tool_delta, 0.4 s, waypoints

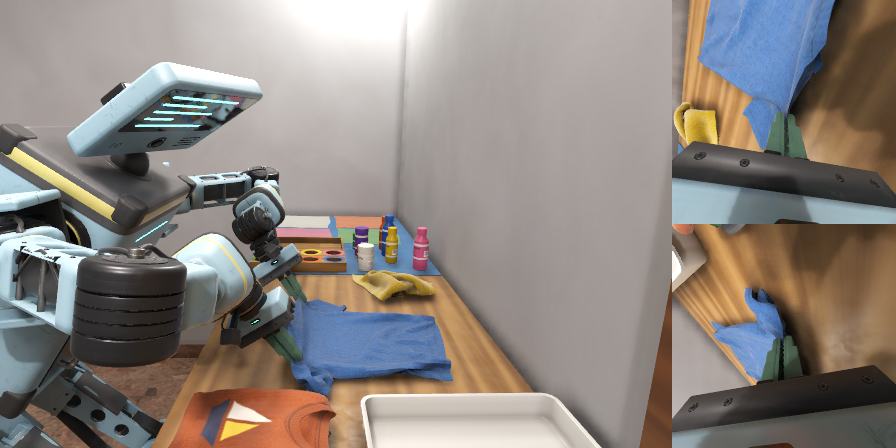R -70 409 741, 56 81 16, -83 55 8, 3. L -78 409 1010, 56 82 -13, -83 55 -12, 2. Base. Camera 455, 0 22 98, 100 -2 0

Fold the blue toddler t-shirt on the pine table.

R503512500497501500497 L497513500497499500498 B500500500
